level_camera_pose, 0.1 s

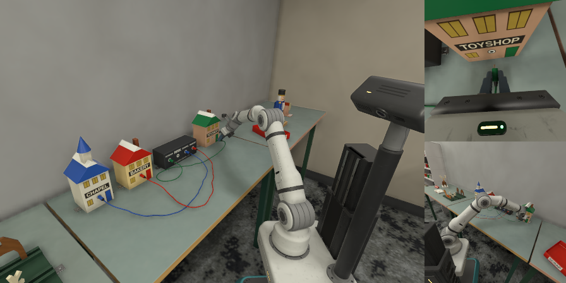R 64 617 1357, -46 80 38, 64 0 77, 13. Base. Camera 673, 1 42 91, 100 -2 0
R516654589454580538564500577013 B500500500

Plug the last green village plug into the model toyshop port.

R514654591453580536561500579000
